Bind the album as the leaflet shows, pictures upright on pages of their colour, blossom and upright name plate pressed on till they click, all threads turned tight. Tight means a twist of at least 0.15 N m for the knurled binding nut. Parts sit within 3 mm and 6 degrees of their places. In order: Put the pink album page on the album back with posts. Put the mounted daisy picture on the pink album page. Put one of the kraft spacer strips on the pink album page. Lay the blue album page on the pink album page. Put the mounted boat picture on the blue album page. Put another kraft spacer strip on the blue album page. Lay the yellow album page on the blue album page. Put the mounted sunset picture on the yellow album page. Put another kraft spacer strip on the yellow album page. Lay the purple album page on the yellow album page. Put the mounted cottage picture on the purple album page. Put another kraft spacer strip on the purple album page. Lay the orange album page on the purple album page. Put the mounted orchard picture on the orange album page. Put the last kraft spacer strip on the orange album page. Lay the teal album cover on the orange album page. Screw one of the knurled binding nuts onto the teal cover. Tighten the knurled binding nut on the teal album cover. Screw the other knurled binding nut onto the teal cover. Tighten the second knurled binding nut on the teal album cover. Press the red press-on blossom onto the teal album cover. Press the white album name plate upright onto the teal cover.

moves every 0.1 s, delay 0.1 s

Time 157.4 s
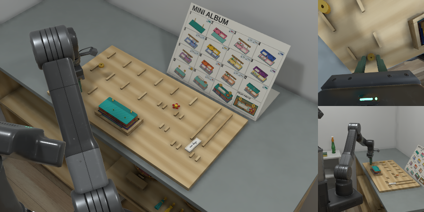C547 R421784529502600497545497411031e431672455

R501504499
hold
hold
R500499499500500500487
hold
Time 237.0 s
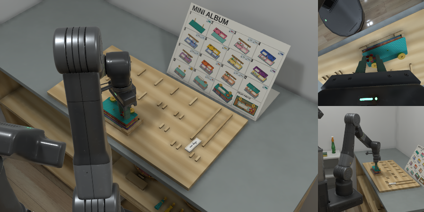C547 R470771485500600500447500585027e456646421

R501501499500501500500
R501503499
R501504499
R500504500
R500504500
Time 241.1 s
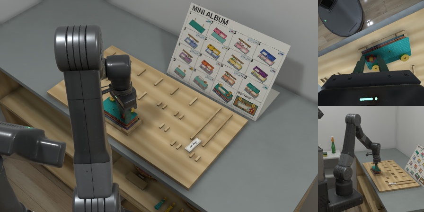C547 R470774485501600499447501585036e456647424

R509479496500499500500
R523482491500497500500
R537489485500495500494
R549499480500494500500
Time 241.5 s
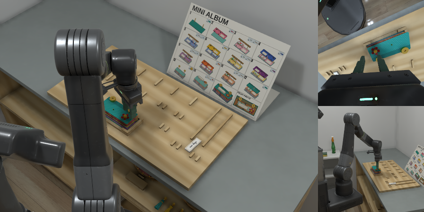C547 R479767481500600500444500583036e460644417

R556506478500493500500
R559513477500493500500
R559517477500493500500
R559520477500493499500
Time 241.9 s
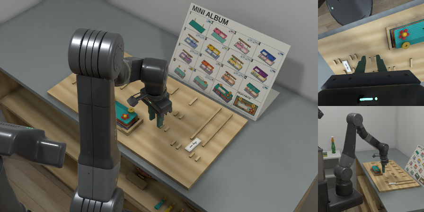C547 R503771472499600500436499577030e469645418

R558521478500493499500
R552519479500494499500
R543515482500495499500
R528510489500496499500
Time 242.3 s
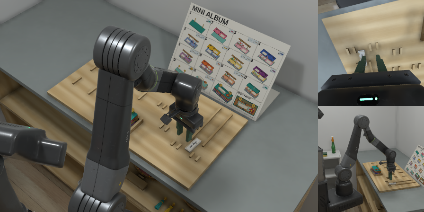C547 R525779463499600501429499570030e482649422

R514505494
R505502498
hold
hold
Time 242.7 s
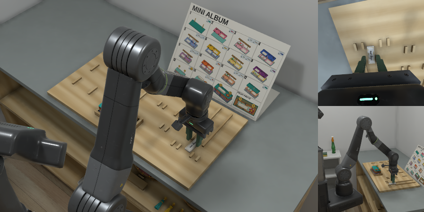C547 R529781462500600500428500569030e485650423

hold
hold
hold
R498499499
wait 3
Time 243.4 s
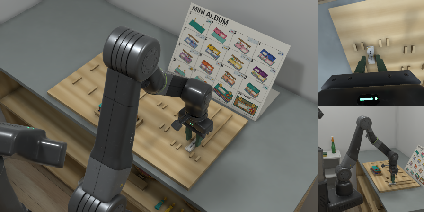C547 R529781462500600500428500569030e484650423

R499504500
R499508500
R499510499
R500509499
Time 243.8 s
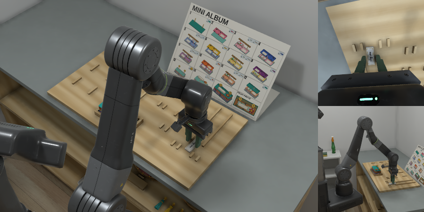C547 R529784462500600500428500569030e486651425

R500507499
R500505500
hold
hold
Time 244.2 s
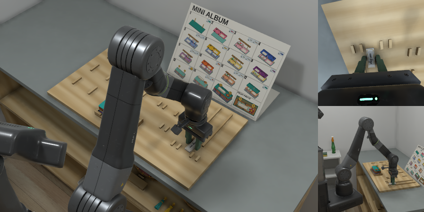C547 R529786462500600500428500569030e487653427

R499500499500500500481
R499500499
hold
hold
hold
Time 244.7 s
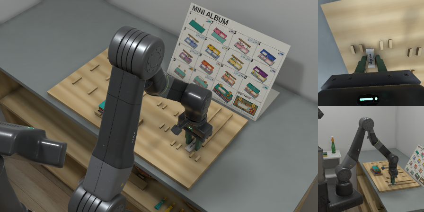C547 R529786462500600500428500569030e487653427

hold
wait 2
R499494500
R498487500
R496472501500502500500
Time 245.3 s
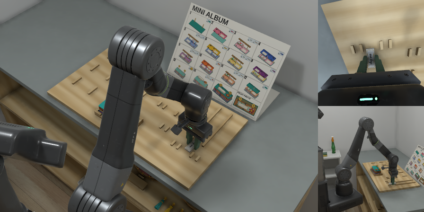C547 R529785462500600500428500569021e486651425

R491460503500505500500
R477457509500513500500
R463463516500522500500
R452477521500529500500
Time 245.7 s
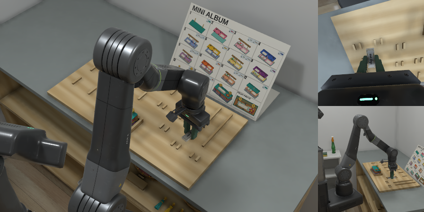C547 R522769465500600500438500579021e475645415

R445491524500533501500
R442498526500535501500
R442500526500535501500
R442501525501535501500
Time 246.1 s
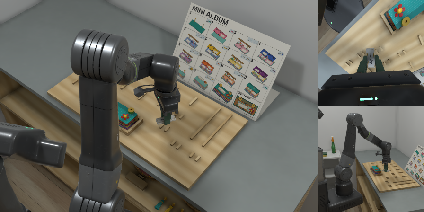C547 R499765476501600500483501598021e465644415

R442502525501535501500
R442504526501535501500
R443508526500535501500
R449512523500532501500
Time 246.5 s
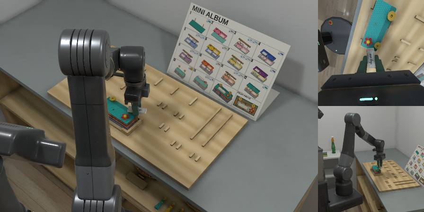C547 R478765485500600500527500596021e459645418

R457514519500526501500
R472511512501517501500
R486506506501509500500
R495502501
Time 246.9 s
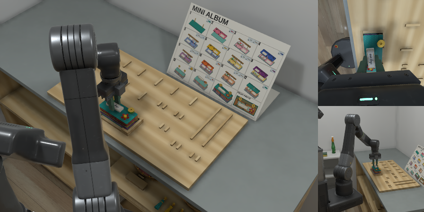C547 R460770494500600500561500579021e452648426

R499500500500501500500
hold
R501500499
hold
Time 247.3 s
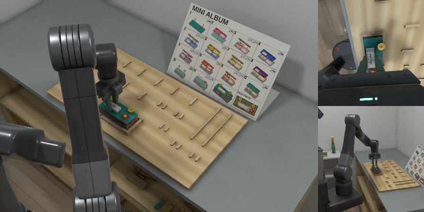C547 R458771494500600500564500577021e452649427

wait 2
R501500498
hold
R501499499
hold
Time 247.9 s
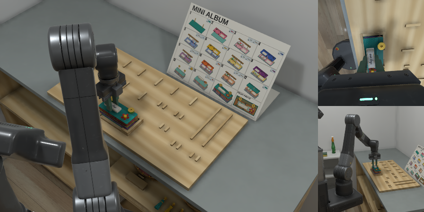C547 R459771494500600500564500577021e452649427

hold
R500502499
R500504499
R500505500
R501504500
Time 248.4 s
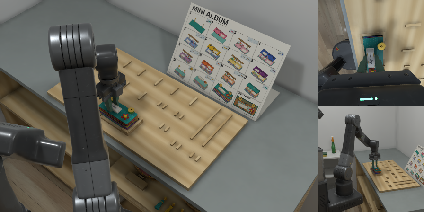C547 R459772494500600500564500577021e452649428

R501504499
R500503499
R500503499
R500502499
